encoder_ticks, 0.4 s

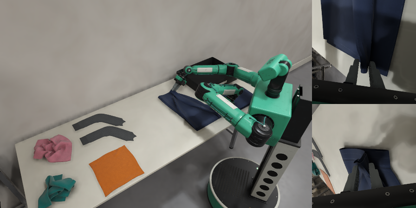R joints 69 44 -68 78 -81 55 -127, 760 -224 898, 35 61 -71, -36 -61 -70, 22. L joints 100 -23 -107 102 96 -108 93, 330 -110 892, 33 55 -77, -38 -67 -64, 22. Torso joints 574. Base. Camera 194 1183 2039, 36 -67 -65, -90 -44 -3
2832,2552,1273,2930,1128,2677,602,22,3181,1788,833,3211,3140,818,3106,22,574,0,0,2048

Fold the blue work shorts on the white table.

2842,2591,1284,2964,1138,2699,606,25,3173,1798,880,3212,3139,847,3105,25,574,0,0,2048
